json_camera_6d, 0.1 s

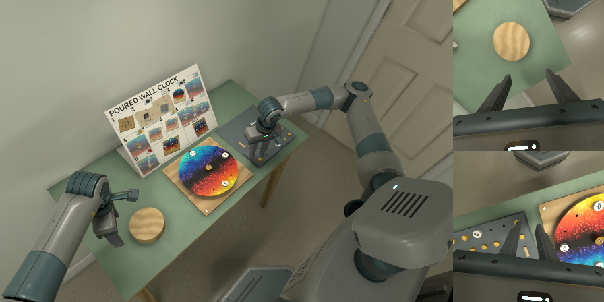R 122 16 1126, -8 58 81, -94 23 -26, 33. L -326 231 819, -8 58 81, 36 78 -52, 80. Base. Camera 980, 8 -58 -81
{"right": {"position": [0.122, 0.016, 1.126], "rotation": [0.337, 0.780, -0.528, -0.938, 0.227, -0.263], "gripper": 0.033}, "left": {"position": [-0.326, 0.231, 0.819], "rotation": [0.931, -0.247, 0.268, 0.356, 0.777, -0.520], "gripper": 0.080}, "base": [0.000, 0.000, 0.000]}

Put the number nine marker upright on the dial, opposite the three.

{"right": {"position": [0.169, -0.016, 1.158], "rotation": [0.503, 0.724, -0.473, -0.861, 0.371, -0.347], "gripper": 0.033}, "left": {"position": [-0.326, 0.231, 0.820], "rotation": [0.931, -0.247, 0.268, 0.356, 0.777, -0.520], "gripper": 0.080}, "base": [0.000, 0.000, 0.000]}
